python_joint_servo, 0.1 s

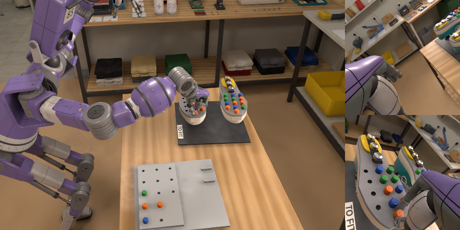R joints 130 41 -78 66 98 -70 -17, 675 -200 159, 1 1 -100, 75 67 2, 5, tips 14 32 123, 17 59 126, 7 45 63, -10 44 56. L joints 159 70 -67 105 95 -110 35, 422 331 357, 0 0 -100, -100 0 0, 96, tips 15 12 123, 21 -106 124, 4 -106 125, -13 -107 122. Torso joints 298. Base. Camera 494 -1205 911, 7 79 -60, 100 -10 -1
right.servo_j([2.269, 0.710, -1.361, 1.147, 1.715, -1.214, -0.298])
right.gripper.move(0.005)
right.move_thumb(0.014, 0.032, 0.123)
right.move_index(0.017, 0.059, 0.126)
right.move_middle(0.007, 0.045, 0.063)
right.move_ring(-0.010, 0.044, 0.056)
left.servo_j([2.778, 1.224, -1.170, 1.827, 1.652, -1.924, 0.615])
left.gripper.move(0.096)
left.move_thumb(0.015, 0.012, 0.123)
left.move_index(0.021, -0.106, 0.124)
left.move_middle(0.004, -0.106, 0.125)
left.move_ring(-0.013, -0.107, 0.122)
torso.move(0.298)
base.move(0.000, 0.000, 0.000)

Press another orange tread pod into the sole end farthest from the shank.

right.servo_j([2.288, 0.702, -1.357, 1.133, 1.712, -1.246, -0.297])
right.gripper.move(0.007)
right.move_thumb(0.014, 0.031, 0.123)
right.move_index(0.016, 0.061, 0.126)
left.servo_j([2.779, 1.223, -1.169, 1.826, 1.653, -1.926, 0.616])
